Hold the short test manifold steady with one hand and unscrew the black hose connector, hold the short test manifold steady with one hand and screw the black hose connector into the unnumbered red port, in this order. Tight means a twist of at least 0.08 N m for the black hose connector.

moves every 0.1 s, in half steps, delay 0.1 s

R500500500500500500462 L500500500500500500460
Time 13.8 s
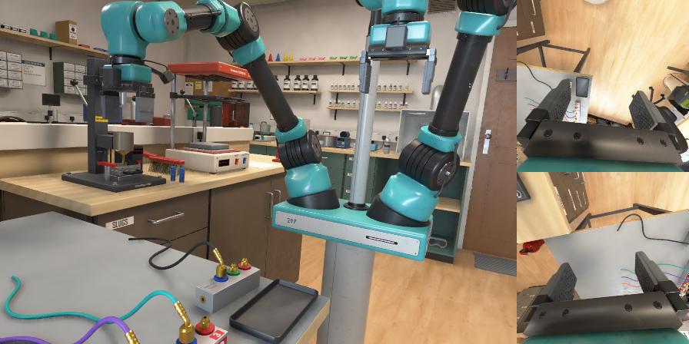C508 R429504441500600501586500449094 L560483411500600500586500450094

R502502499501498502500 L499500498500502500460
R505506497502494503500 L497502495500504500460
R513512494505486507500 L491504491500510500460
R519516489508478511500 L486506488500516500460
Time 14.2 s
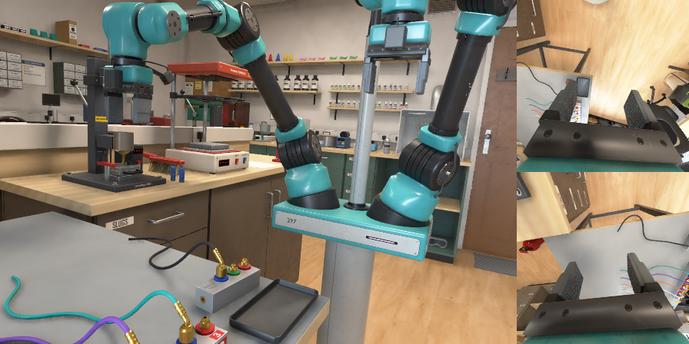C508 R430505440497600502589503454063 L559484410500600500584500446066

R527522483510468517500 L480508482500524500464
R535530480513460522500 L475512476500532500500
R541536476517452527500 L468516472500538500500
R547542469519444531500 L462520468500542500500
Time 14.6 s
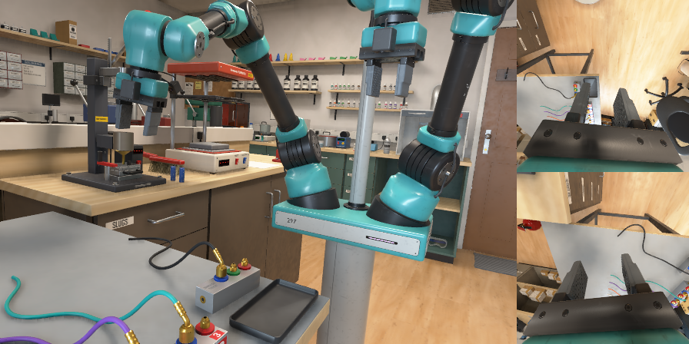C508 R436510437483598508596519478056 L554486406500600501573500431035

R552544466522440531500 L460524467500544500500
R553542465523440533500 L460528467498546501500
R553538465520442532500 L458528468498546501500
R555540463520440532500 L457530467500544500500
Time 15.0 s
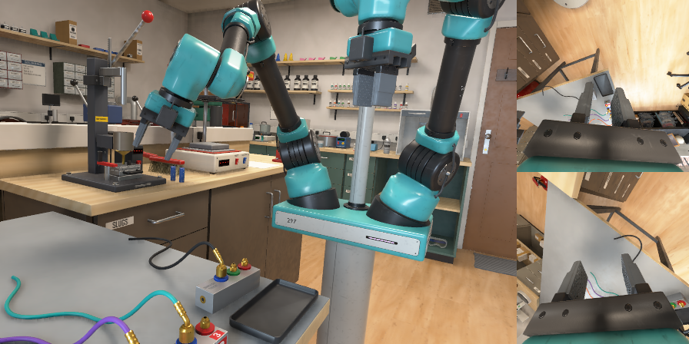C508 R449520428452587509585543531056 L544492398500600500541500409030

R557538462520440532500 L455536468500544500500
R555536461520442532500 L456538470498546501500
R557536460520440532500 L456540470498546501500
R559538458520440532500 L454542469500546500500
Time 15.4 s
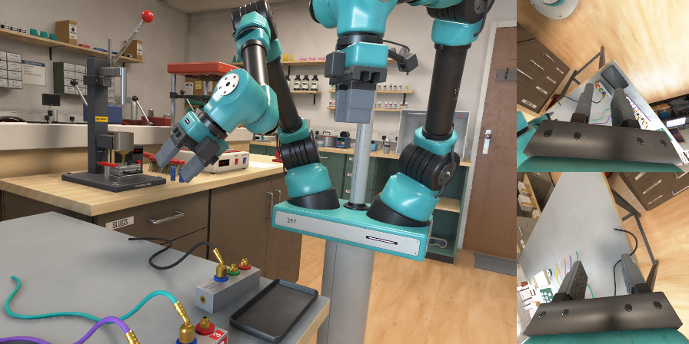C508 R461528420431572495549552570056 L534500391500600500508500400030

R559536458520440532500 L452544470500544500500
R560534457520440532500 L452548473498544501500
R562532456520440532500 L452550473498546501500
R562532456519442531500 L450552471500544500500
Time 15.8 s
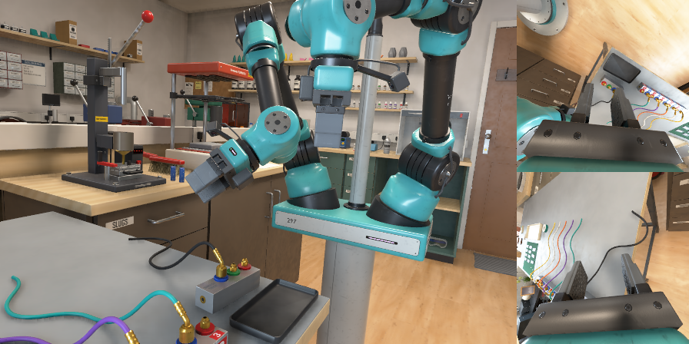C508 R475536410423557471499544590056 L524510385500600500473500404030

R565534457520440532500 L449556473500544500500
R566532455520440532500 L447558474498546501500
R562530456519444531500 L451556476498542501500
R557528460517448527500 L455554478500538500500
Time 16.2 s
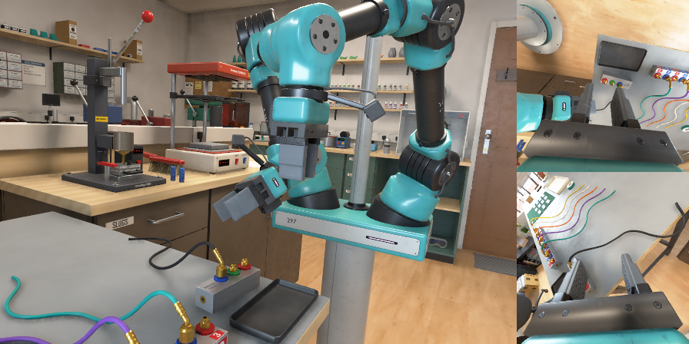C508 R490543401429545446451524584056 L512523379500600500443500418030

R549522465515456524500 L460546482500534500500
R541518471512464521500 L465540485498528501500
R534516476510470515500 L472534488498522501500
R526512481508476511500 L479526491500516500500
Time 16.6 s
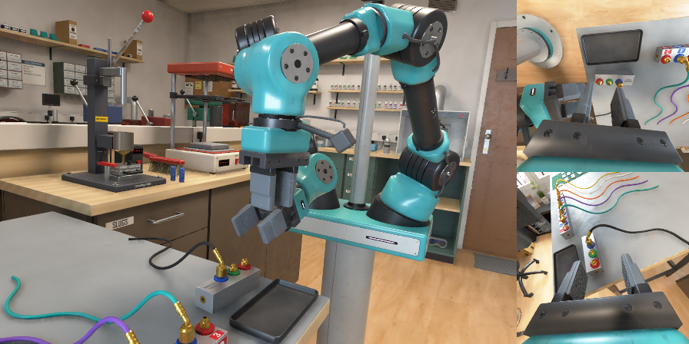C508 R500547394440541431427507568056 L505532376500600500426500433030

R520508486506482508500 L483520493500512500500
R515506490505488507500 L488516494500510500500
R508504494503492505500 L493510497
R505502497 L496504498498502501500
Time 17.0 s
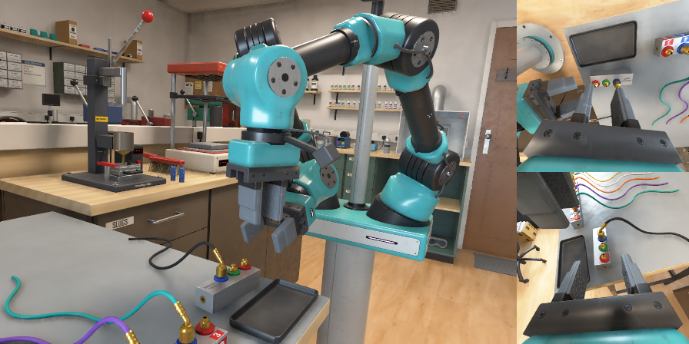C508 R504549392445541427420500560056 L502536375500600500421501438030

L497500500498502501500
hold
hold
R499500498
R496506491
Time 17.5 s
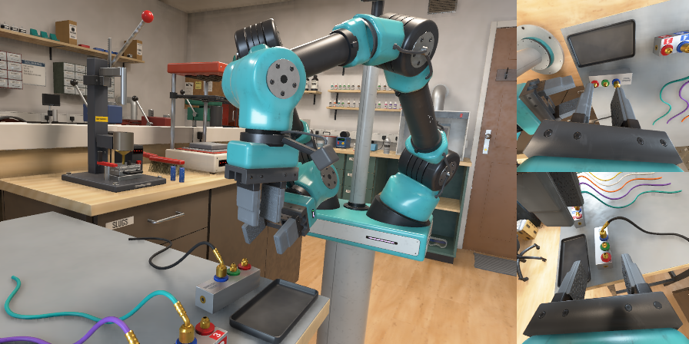C508 R504549392446541427420500560056 L502536375500600500421500439030

R491512484
R488518479
R485524476
R483526473
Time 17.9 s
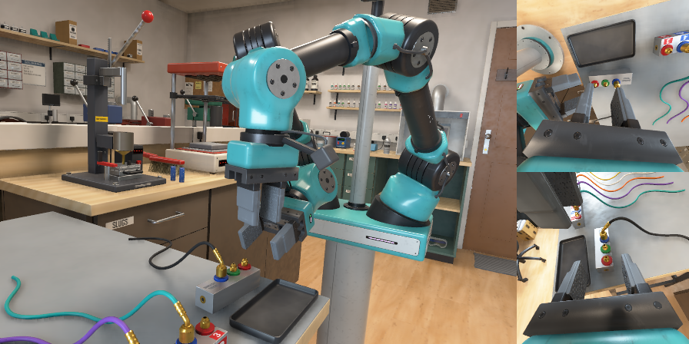C508 R502552388446541427420500560056 L502536375500600500421500439030

R483524476
R486520480
R488512484498500501488
R492508489
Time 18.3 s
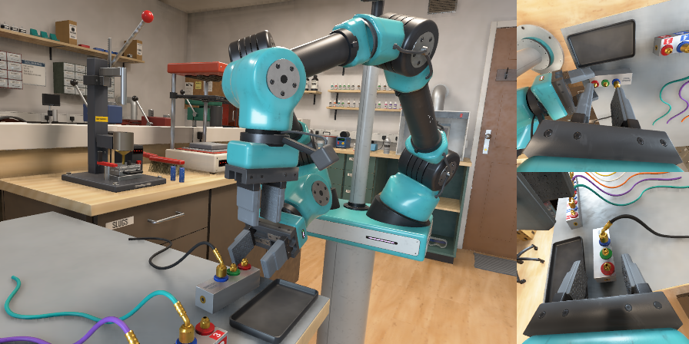C508 R498557383446541427420500560056 L502536375500600500421500439030

R495504493
hold
hold
R500500500499500498460
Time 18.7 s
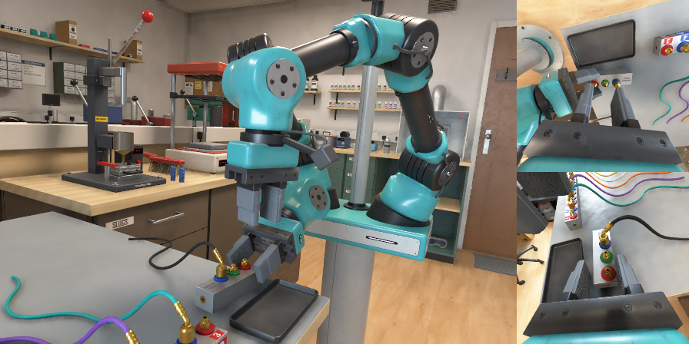C508 R497558382445540427420500560044 L502536375500600500421500439030

R500500500499500498460
R500500500500500500464
hold
R498500501 L498500501
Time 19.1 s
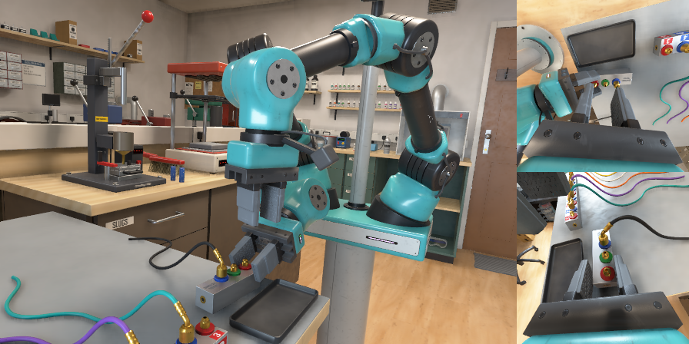C508 R497558382445540427420500560035 L502536375500600500421500439030

R496500505500502500500 L491502504
R494500512500508500500 L482504506
R489500523500516500500 L471508511
R485500528500518500500 L463510514
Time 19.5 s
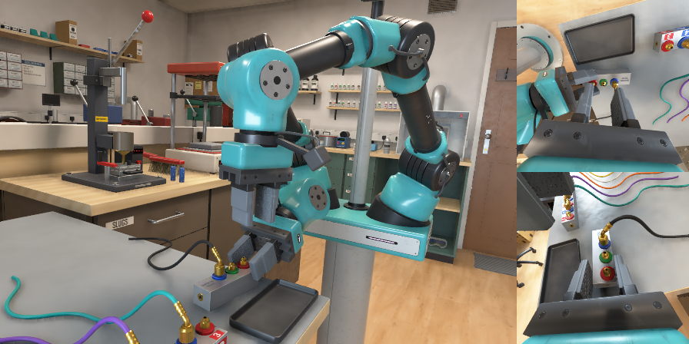C508 R496558384441540430424501565035 L498536376500600500421500439030

R488500521500514500500 L459510515
R495500511500508500500 L459512515
R499500506500504500500 L460514513
L464514511
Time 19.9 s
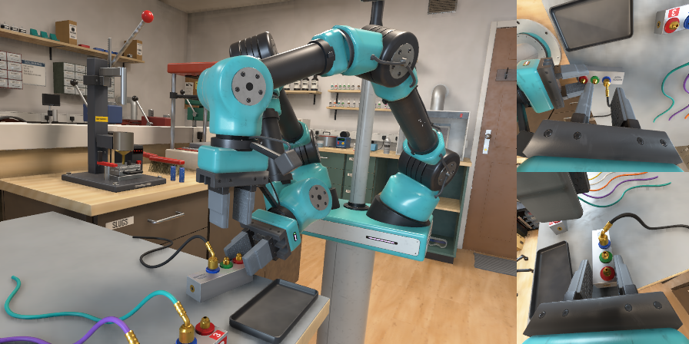C508 R494558387436540434428500570035 L489539379500600500421500439030

L476510507503502500500
L488504504
L496502501500500500500
hold
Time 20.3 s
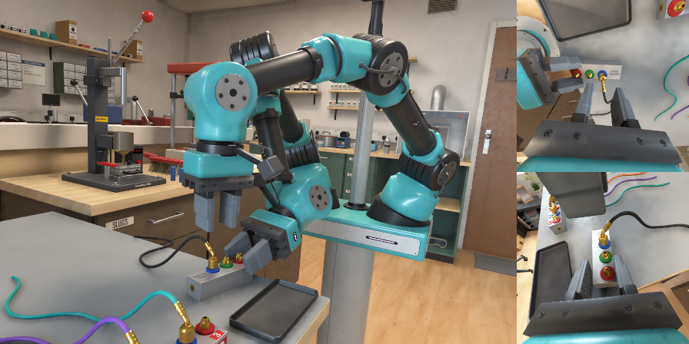C508 R494558388436540434428500570035 L485540380500600501420500439030

hold
hold
R502500499500500500511 L500504503500490500500
L498510504500482500500
R500502500498500504500 L496518505500476500500
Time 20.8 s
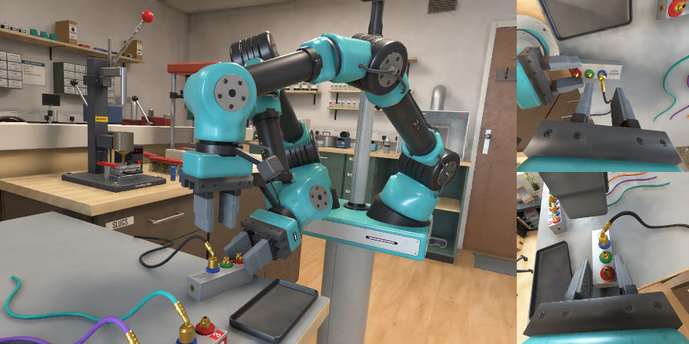C508 R495558387436540434429500570041 L485541381500600500424500435030

R501504502493500507500 L498526504500474500500
R503508505485500513500 L500532503500478500500
R505510507479500519500 L498536501498488501500
R507512507478500521500 L498536501500502500500
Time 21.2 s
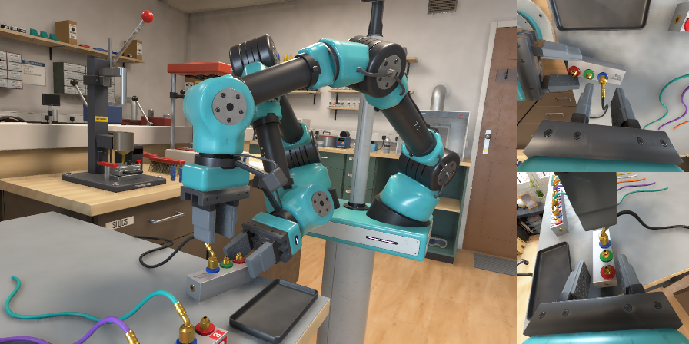C508 R495559388433530432428501570046 L485547381500600500436500424030

R507510507481500518500 L500532500500518500493
R503506505486500515500 L502526499500530500500
R501504502491500509460 L500518500500538500500
R500502500495500503460 L500510500500542500500
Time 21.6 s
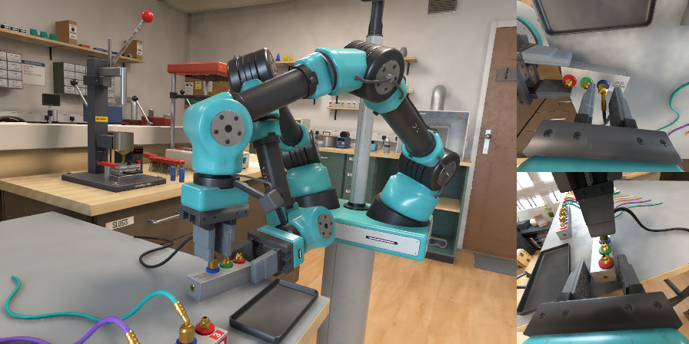C508 R496560389431513429428500570046 L485554381500600500424500435023

R500500500498500501460 L500506500500540500500
R500500500500500500465 L502502499500528500500
L500502500500512500500
L500500500500504500500
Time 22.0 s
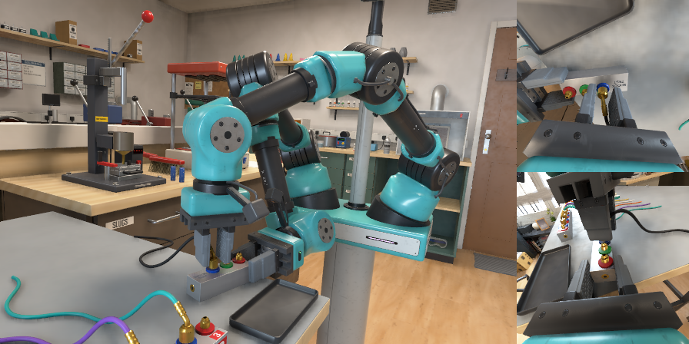C508 R496561389431512429428501570035 L485555381500600500410500456023

hold
hold
hold
L500500500500500500484
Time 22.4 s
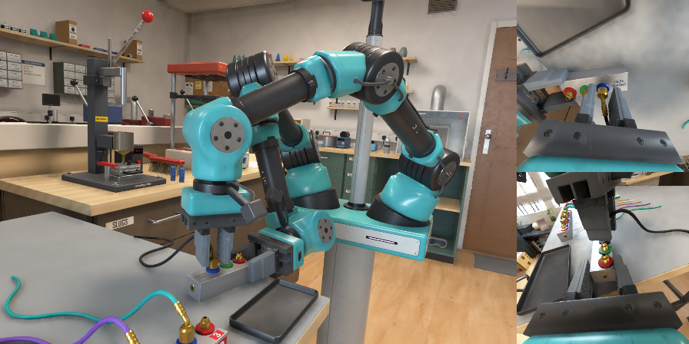C508 R496561389431512429428501570035 L485555381500600500410500456023

hold
L503500500500494500500
L502500499500486500500
L500500500500472500500
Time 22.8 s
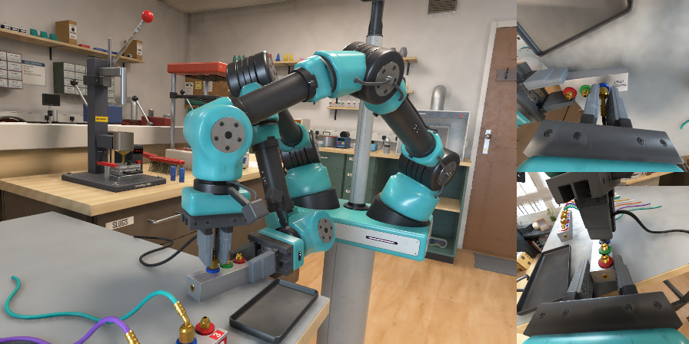C508 R496561389431512429428501570035 L485555381500600500412500452015

R500500500 L500500500500458500500
L500500500500444500500
L500500500500430500500
L500500500500418500500
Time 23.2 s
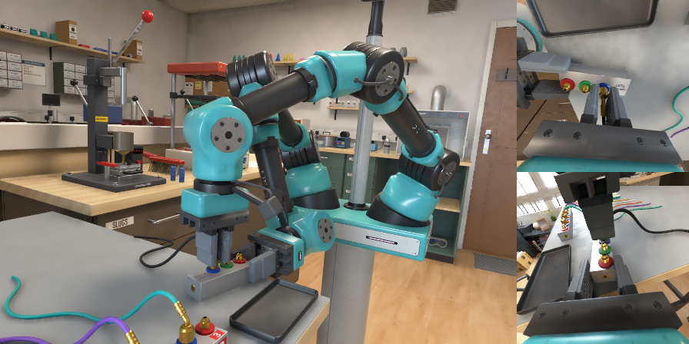C508 R496561389431512429428501570035 L485555381500600500439500421015

L500500500500422500510
L500500500500482500506
L501500502500552500500
L500500500500584500500
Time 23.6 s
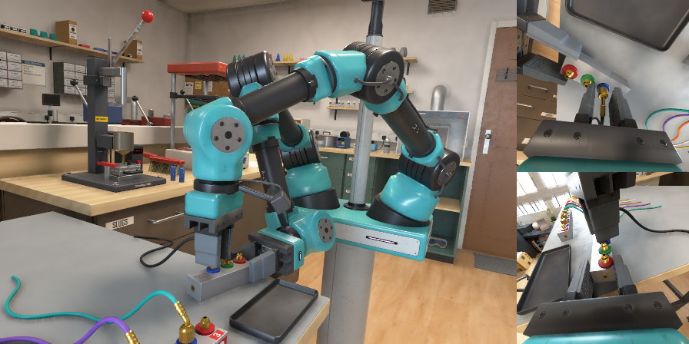C508 R496561389431512429428501570035 L485555382500600500450500414021

L500498500500590500500
L500498500500590500500
L500500500500590500500
L500500500500588500500
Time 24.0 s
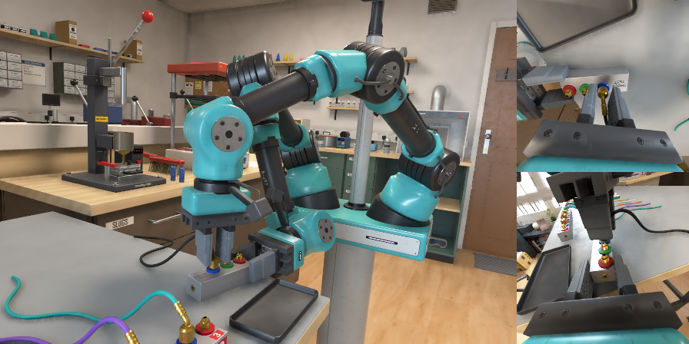C508 R496561389431512429428501570035 L485555381500600500406500465021

L500500500500576500488
L500500500500506500500
L500500500500434500500
L500500500500402500500
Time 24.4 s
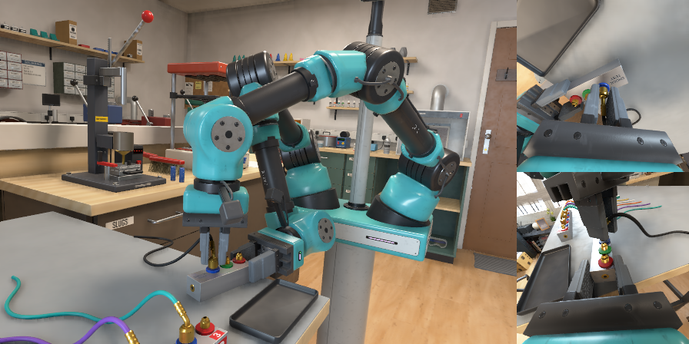C508 R496561389431512429428501570035 L485555381500600500404500471015

L500500500500396500500
L500500500500394500500
L500500500500396500500
L500500500500396500500
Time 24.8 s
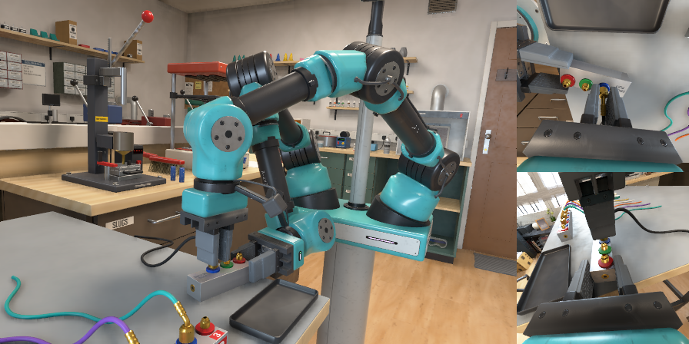C508 R496561389431512429428501570035 L485554381500600500454500411014

L500500500500396500510
L500500500500450500506
L501500502500536500500
L500500500500590500500
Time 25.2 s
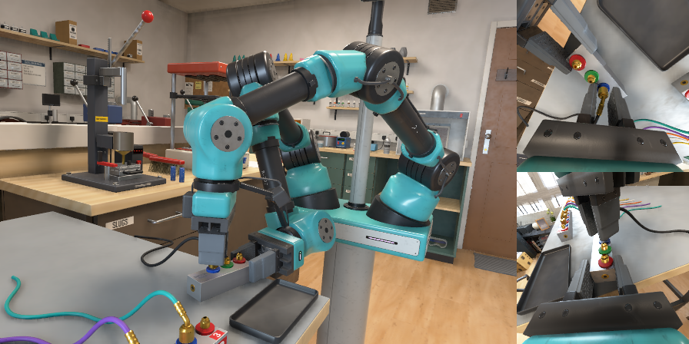C508 R496561389431512429428501570035 L485555382500600500481500402020

L500500500500604500500
L500500500500604500500
L500500500500604500500
L500500500500604500500
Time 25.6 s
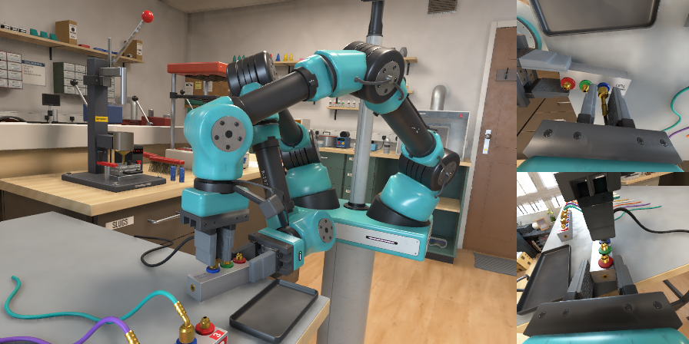C508 R496561389431512429428501570035 L485554381500600500417500444020

L500500500500604500500
L500500500500578500488
L500500500500500500500
L500500500500428500500
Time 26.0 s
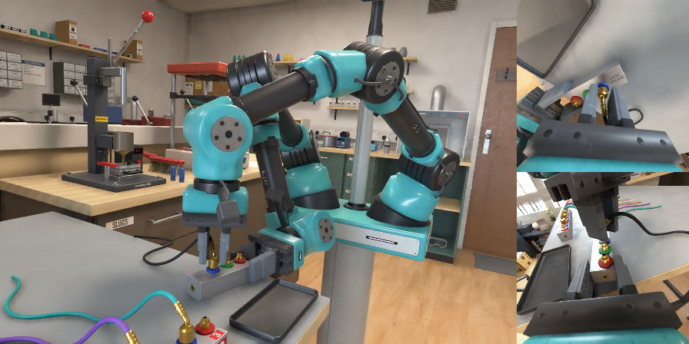C508 R496561389431512429428501570035 L485555381500600500401500486015

L500500500500398500500
L500500500500394500500
L500500500500396500500
L500500500500394500500
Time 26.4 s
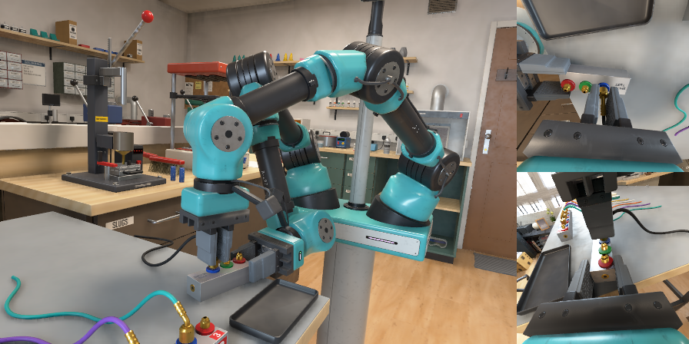C508 R496561389431512429428501570035 L485554381500600500440500420015

L500500500500396500500
L500500500500400500510
L501500502500466500506
L501500502500552500500
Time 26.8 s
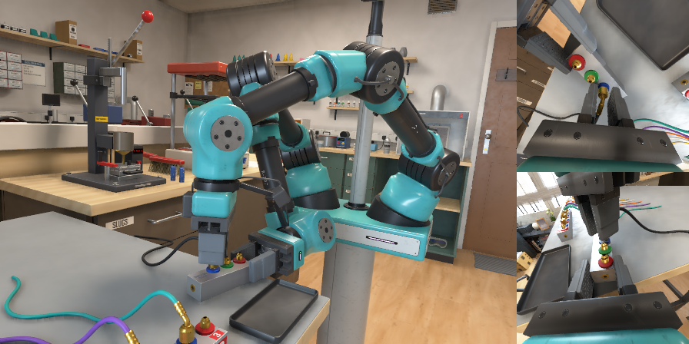C508 R496561389431512429428501570035 L485554382500600500493500400021

L500498500500594500500
L499500498500604500500
L499500498500606500500
L500500500500606500500
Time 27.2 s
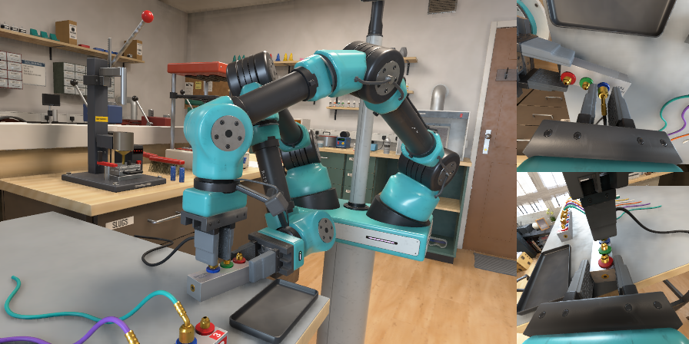C508 R496561389431512429428501570035 L485554381500600500427500432021

L500500500500604500500
L500500500500604500500
L500500500500566500488
L500500500500482500500
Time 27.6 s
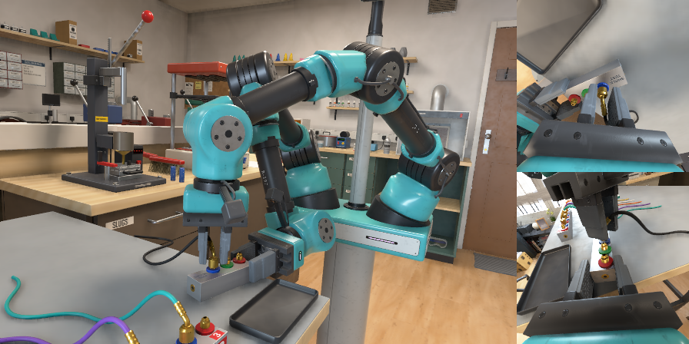C508 R496561389431512429428501570035 L485554381500600500400500493017

L500500500500418500500
L500500500500396500500
L500500500500394500500
L500500500500396500500
